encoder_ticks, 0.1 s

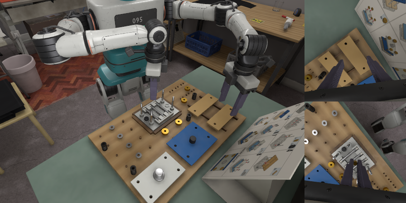R joints 102 27 -90 101 -78 94 21, 424 -79 130, -1 0 -100, -81 59 0, 12. L joints 100 19 -99 55 -80 91 -69, 601 164 104, 0 1 -100, 97 -26 0, 72. Torso joints 332. Base. Camera 890 -369 619, -62 38 -69, 51 86 1
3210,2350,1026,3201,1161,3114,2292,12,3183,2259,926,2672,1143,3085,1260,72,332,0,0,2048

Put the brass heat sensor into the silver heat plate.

3188,2270,1015,3157,1137,3086,2331,9,3183,2259,926,2672,1144,3085,1260,72,332,0,0,2048
